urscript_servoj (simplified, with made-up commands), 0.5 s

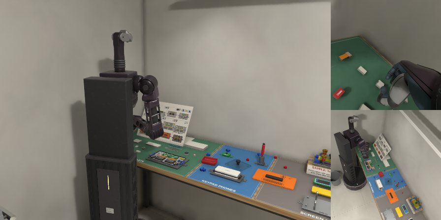R joints 9 8 -47 97 28 -61 -26, 340 107 17, 1 3 -100, 33 94 3, 11, tips 14 23 91, 14 56 92, 5 37 62, -8 34 55, -18 33 50. Torso joints 788. Base. Camera -1352 -612 754, 94 23 -27, 24 -97 1
servoj([0.1549, 0.1365, -0.8200, 1.6862, 0.4877, -1.0726, -0.4514])
rq_move(221)
set_thumb([0.014, 0.023, 0.091])
set_index([0.014, 0.056, 0.092])
set_middle([0.005, 0.037, 0.062])
set_ring([-0.008, 0.034, 0.055])
set_little([-0.018, 0.033, 0.050])
set_torso([0.788])
set_base([0.000, 0.000, 0.0000])

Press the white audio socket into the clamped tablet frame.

servoj([0.1601, 0.1226, -0.8229, 1.6550, 0.4873, -1.0512, -0.4587])
rq_move(220)
set_little([-0.018, 0.033, 0.049])
set_base([0.000, 0.000, 0.0001])
